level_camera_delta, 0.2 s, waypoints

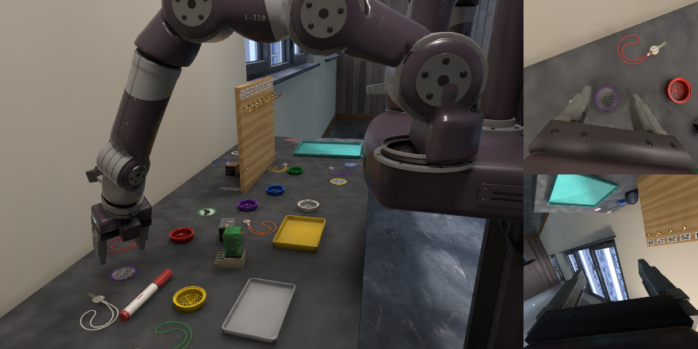R 372 149 1181, -51 16 85, -86 -8 -50, 94. L -295 373 648, -29 89 34, 76 0 65, 68. Base. Camera 429, -1 33 94, 100 4 0

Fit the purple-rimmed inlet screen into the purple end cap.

R500500500 L495518501 B500500500
